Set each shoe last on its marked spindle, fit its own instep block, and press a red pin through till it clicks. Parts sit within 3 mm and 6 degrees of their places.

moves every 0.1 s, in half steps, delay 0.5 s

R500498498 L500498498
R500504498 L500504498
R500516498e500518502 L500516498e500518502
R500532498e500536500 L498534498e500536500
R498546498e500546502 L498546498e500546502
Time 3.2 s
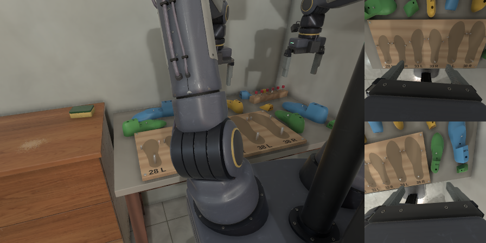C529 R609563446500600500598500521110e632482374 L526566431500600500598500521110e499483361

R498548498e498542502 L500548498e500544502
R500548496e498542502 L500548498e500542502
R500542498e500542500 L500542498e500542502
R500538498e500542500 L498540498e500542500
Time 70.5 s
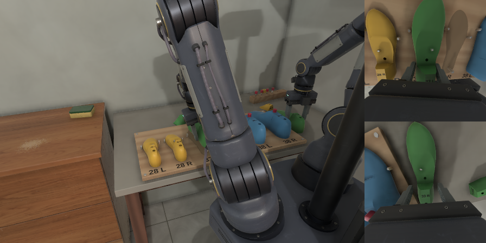C529 R623619458500600500600500505065e640503407 L518611417519598506593480530050e504504353

hold
hold
hold
hold
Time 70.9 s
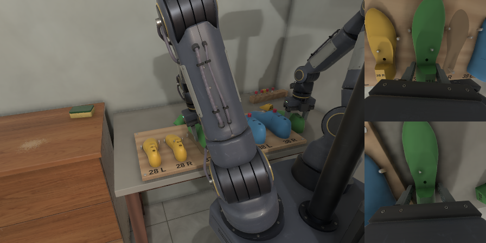C529 R623624458500600500600500505065e638504412 L518612417519598506593480530049e504504354

L500498498
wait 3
L498508498
L498520498
L500526498
L500526498
L500518498
L500510498
L500502498
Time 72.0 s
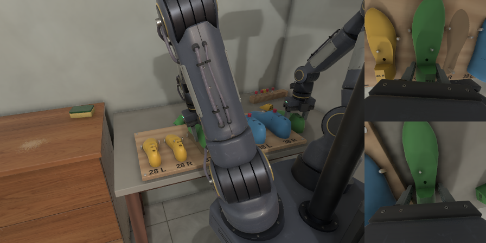C529 R623624458500600500600500505065e638504412 L518613417519598506593480530049e504504354

hold
hold
L500496498
hold
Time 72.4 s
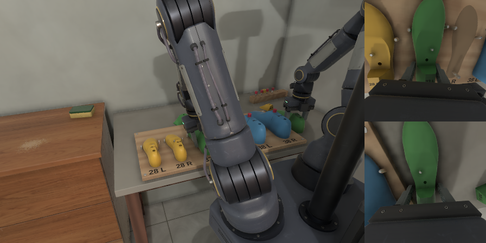C529 R623624458500600500600500505065e638504412 L518619417519598506593480530049e504505359

hold
hold
R500498498500500500460 L500500500500500500514
R500498498500500500460
R500500498500500500460
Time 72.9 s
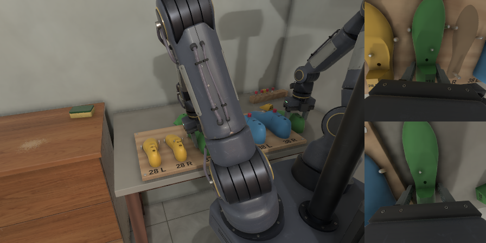C529 R623624458500600500600500505065e638504412 L518619417520598506593479530049e503505359

hold
R500498498500500500460
R500498498500500500490
R500494498500500500490 L500496496
R500486498500500500490 L500488496
R500472500 L500474498
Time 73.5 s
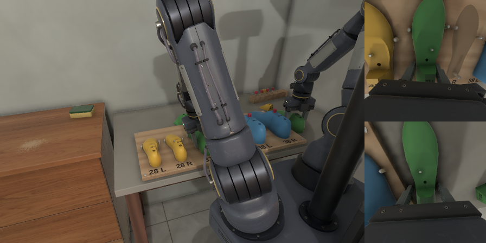C529 R623624458500600500600500505059e638504412 L518619417520598506593479530049e503506359

R500454500 L500454498
R498436498 L500440498
R490420495 L500434498
R475414488502498500500 L500440500500498500500
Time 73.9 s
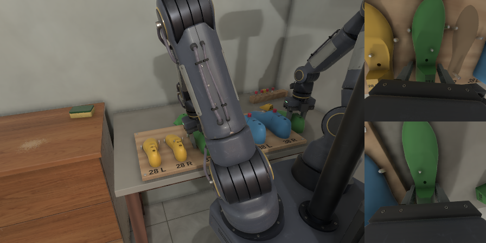C529 R623624458500600499600500505048e638504412 L518619417519598506593480530063e504505359

R453418481502494500500 L498456506498492500500
R434430472500494500500 L493476518496482500500
R412446464500492500500 L488490535492464502500
R398464458500490500500 L483498553490446501500
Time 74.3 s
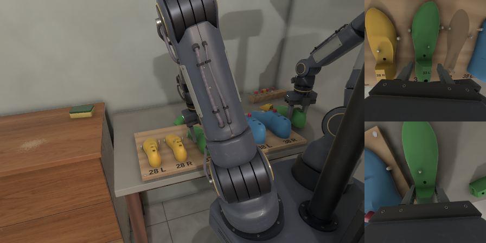C529 R623616458500600499600500505048e642503405 L518610417519598506593480530063e504504352

R395482455500490502500 L476500569488430503500
R393492455500490502500 L473500578486418503500
R393496453500490502500 L471500584486412503500
R393498453500490502500 L471500584488410505500
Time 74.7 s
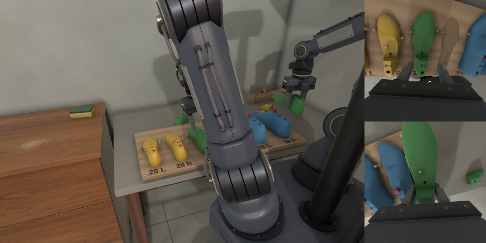C529 R613599454500600500600500508048e648503395 L518600419519598506591480536063e505503348

R393498455502490502500 L471500584488410505500
R391500455502490502500 L473500584490410505500
R391506453500490500500 L471502584492410507500
R395516455500490500500 L473510584494412508500
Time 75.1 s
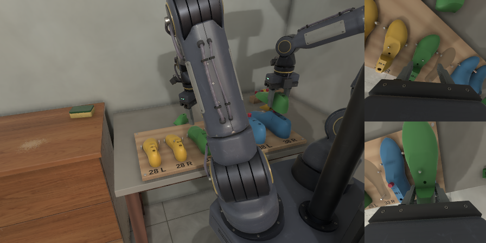C529 R591594445501600500599499515048e645503399 L513600434514599505562487578063e508505362

R404534460500492502500 L473528582496414508500
R426548467500494502500 L476542571498424508500
R447554477500494502500 L481552555498438506500
R467550486 L486552539500458504500
